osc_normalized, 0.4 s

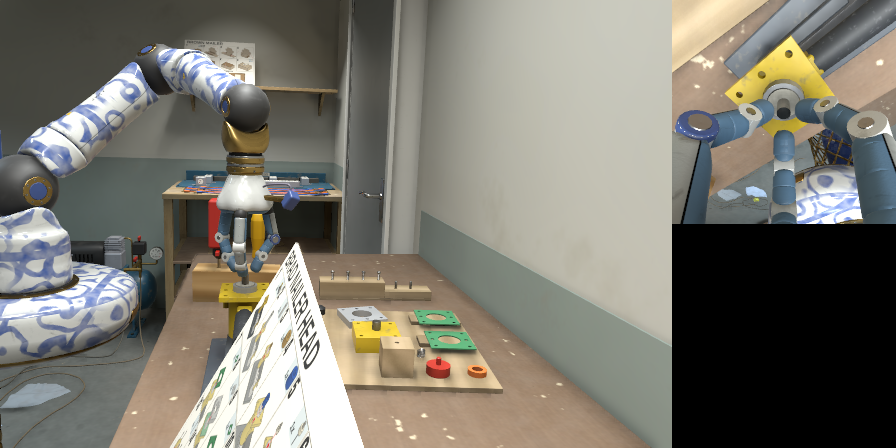R 433 -102 167, 0 -1 -100, -93 -36 1, 21, tips 0 -18 147, 16 9 147, -16 9 147. Base. Camera 455 -981 400, 14 97 -18, 99 -14 3

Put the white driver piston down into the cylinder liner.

[0.000, 0.000, 0.000, 0.000, 0.000, 0.000, 0.91, 0.000, 0.033, 0.000, -0.023, -0.019, 0.001, 0.027, -0.018, 0.001, 0.000, 0.000, 0.000]
